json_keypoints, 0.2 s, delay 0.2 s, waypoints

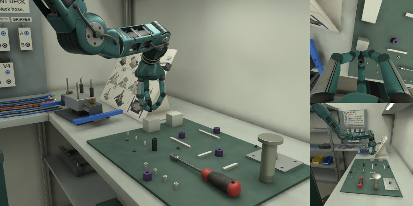R 551 -174 95, 1 0 -100, -87 -50 0, 9, tips 0 -14 152, 10 6 152, -12 7 153. Base. Camera -393 -400 361, 94 21 -26, 22 -98 0
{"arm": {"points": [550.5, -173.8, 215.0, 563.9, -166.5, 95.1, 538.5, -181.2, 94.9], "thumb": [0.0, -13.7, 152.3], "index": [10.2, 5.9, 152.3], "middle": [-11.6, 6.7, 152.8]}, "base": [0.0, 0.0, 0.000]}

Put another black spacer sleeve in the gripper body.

{"arm": {"points": [550.1, -122.7, 275.0, 558.2, -117.1, 155.0, 542.0, -128.8, 155.0], "thumb": [0.0, -6.8, 149.2], "index": [-1.0, -0.7, 145.9], "middle": [0.0, -0.1, 146.2]}}
